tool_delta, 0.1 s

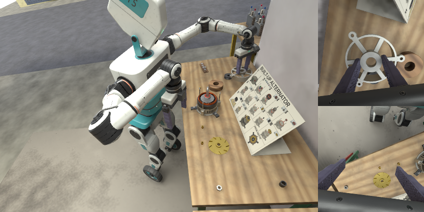R -15 610 525, 0 100 0, 53 0 85, 128. L 446 745 980, 1 100 0, -92 1 -39, 53. Base. Camera 887, -12 71 70, 99 16 0

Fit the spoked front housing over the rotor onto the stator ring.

R500500500500500500500 L478542471499500488490 B500500500
